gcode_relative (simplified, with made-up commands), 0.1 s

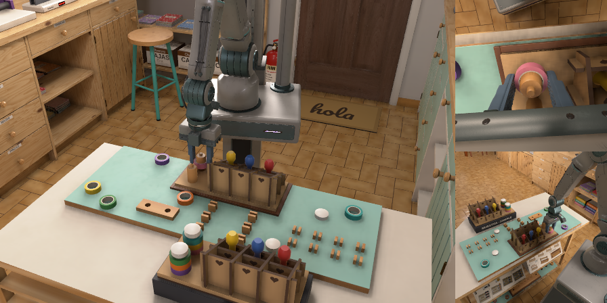R 392 -66 865, 0 0 -100, 23 97 0, 43. Base. Camera 1424 162 1592, -83 -12 -55, -14 99 0

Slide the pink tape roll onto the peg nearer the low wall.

G91 G1 X0.1 Y0.0 Z-4.3 A0.0 B0.0 C0.0 S33.0
